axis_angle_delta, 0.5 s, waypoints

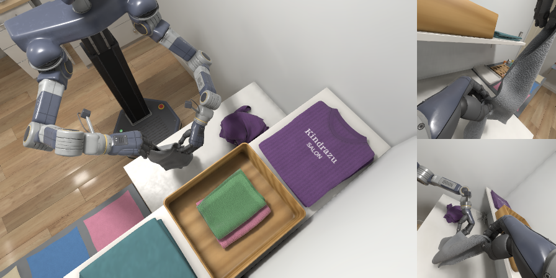R 587 -99 471, 11 21 -97, 33 92 23, 0, tips 17 44 122, 22 57 126, 4 55 124, -13 50 122, -28 52 109. L 588 24 277, -25 -72 -65, -93 36 -4, 0, tips 16 -41 123, 20 -59 126, 4 -55 125, -12 -50 121, -27 -52 109. Base. Camera 960 -88 1286, -30 21 -93, 58 81 0

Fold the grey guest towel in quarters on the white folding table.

right position: -0.9 0.3 0.4; rotation: -0.13 0.10 0.99 14.3; thumb: 0.0 1.4 -0.6; index: -0.2 -1.3 -0.5; middle: 0.0 -0.3 -0.2; ring: 0.0 0.0 0.0; little: 0.0 0.0 0.0
left position: -0.8 -3.1 -2.3; rotation: -0.77 0.58 -0.27 11.3; gripper: 0.0; thumb: 0.2 -1.7 -0.7; index: 0.0 1.4 -0.5; middle: 0.1 0.4 -0.2; ring: 0.0 0.0 0.0; little: 0.0 0.0 0.0
base: 0.0 0.0 0.0
